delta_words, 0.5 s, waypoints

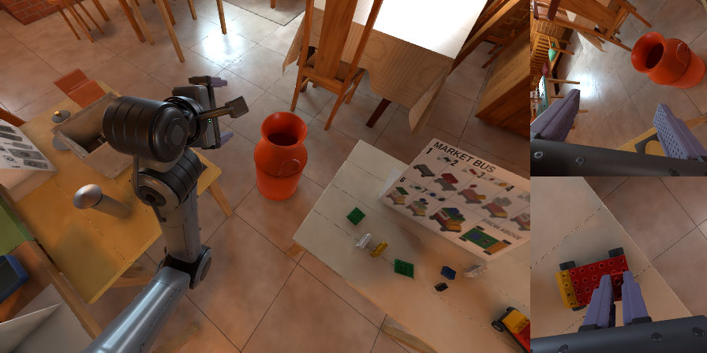R 826 691 -217, 29 95 13, 40 0 -92, 15. L -91 318 314, 23 61 76, 5 77 -64, 94. Base. Camera 799, 0 90 44, 100 0 0

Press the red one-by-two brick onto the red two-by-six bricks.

R right 5 down 18 near 1 ccw 1 close 14 L right 0 B500500500
